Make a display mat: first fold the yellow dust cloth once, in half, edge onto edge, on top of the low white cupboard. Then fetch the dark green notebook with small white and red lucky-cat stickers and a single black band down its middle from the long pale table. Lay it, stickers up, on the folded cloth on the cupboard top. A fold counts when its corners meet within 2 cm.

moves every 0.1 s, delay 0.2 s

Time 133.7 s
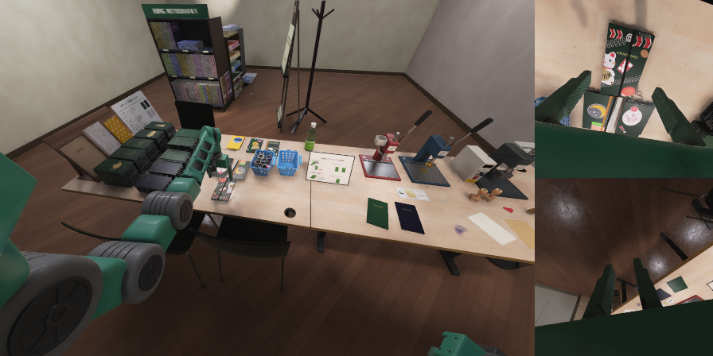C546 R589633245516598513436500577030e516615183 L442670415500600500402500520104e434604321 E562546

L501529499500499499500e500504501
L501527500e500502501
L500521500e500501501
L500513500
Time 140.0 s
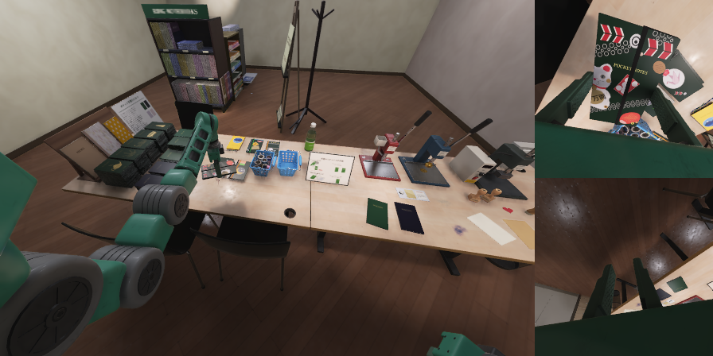C546 R589634245516598513436500577030e516616183 L442653414500600500478500598094e434596320 E562546

L500489501500515500500
L500488501500515500500e500498501
L500489500500515500500e500498502
L500489501500515500500e500495502
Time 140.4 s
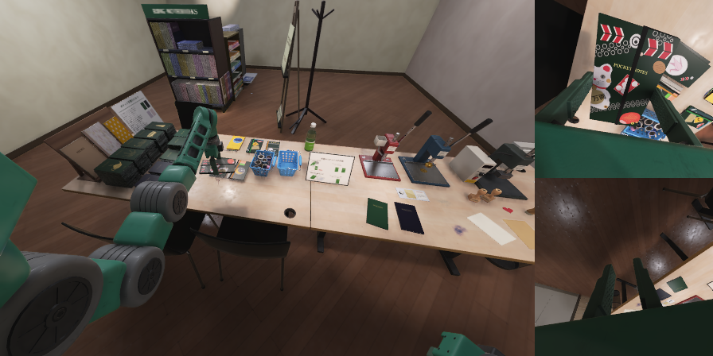C546 R589634245516598513436500577030e516616183 L442648414500600500500500600094e434593320 E562546

L500488501500515500500e500495502
L500490501500515500500e500499502
L500490501500515500500
L500490501500514500500
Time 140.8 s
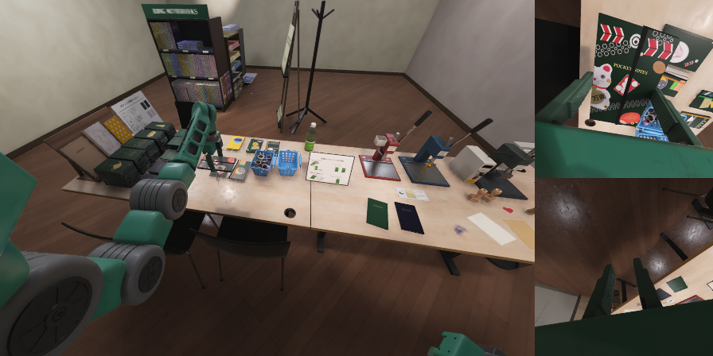C546 R589633245516598513436500577030e516616183 L442643414500600500523500597094e434592321 E562546

L501491501500512500500
L500494501500510500500
L500496501500506500500
hold
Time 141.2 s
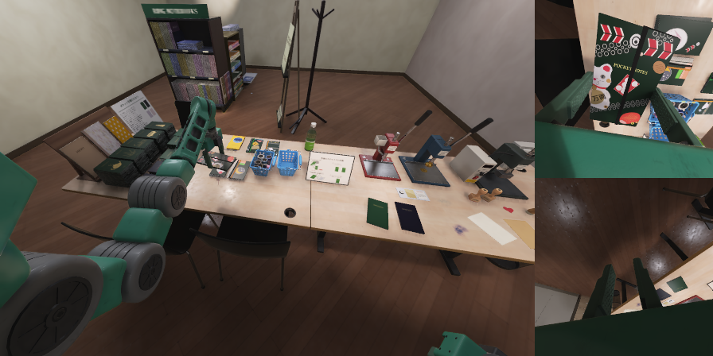C546 R589633245516598513436500577030e516616183 L442640415500600500540500592094e434589321 E562546

hold
hold
hold
B503498498
B509495494
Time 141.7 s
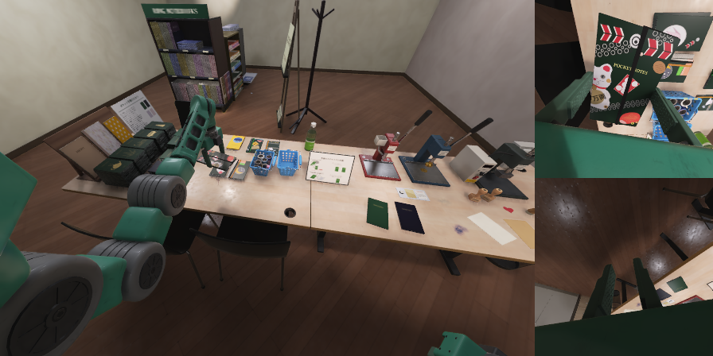C546 R589633245516598513436500577030e516616183 L442639415500600500542500591094e434589322 E562546

B516492488
B523488483
B529484479
B535481476
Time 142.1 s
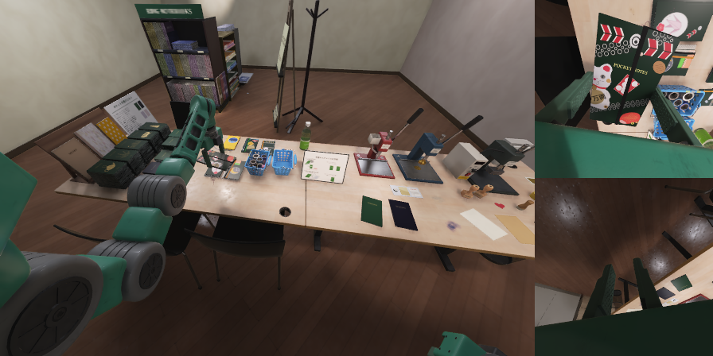C546 R589633245516598513436500577030e516616183 L442639415500600500542500591094e434589321 E562546

B540478472
B545475468
B549472464
B553470461
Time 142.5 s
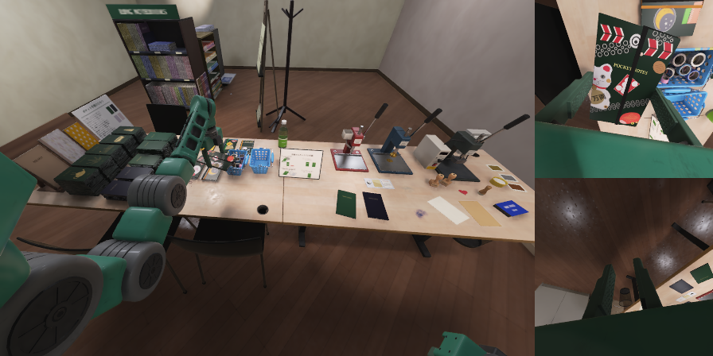C546 R589633245516598513436500577030e516616183 L442639415500600500542500591094e434589321 E562546

B557468459
B560466457
B562465455
B562464454
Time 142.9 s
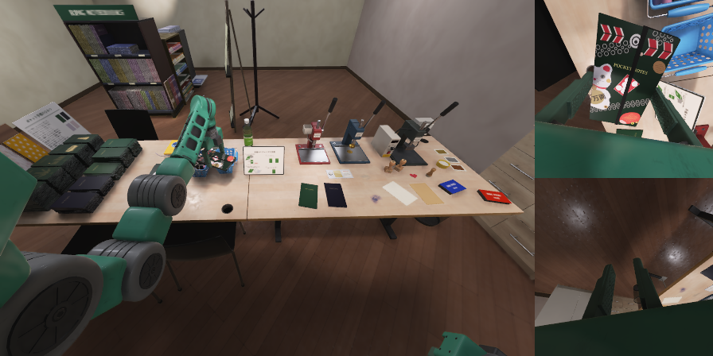C546 R589633245516598513436500577030e516616183 L442639415500600500542500591094e434589321 E562546

B564463453
B564463454
L501500499 B563464454
B561465455
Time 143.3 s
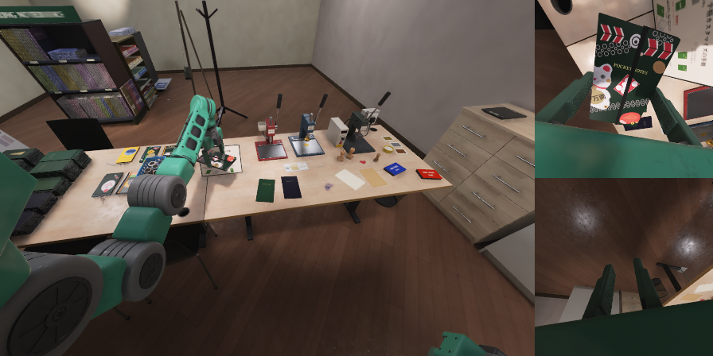C546 R589633245516598513436500577030e516616183 L442639415500600500542500591094e434589322 E562546

B560466456
B558467458
B555469460
B551471463
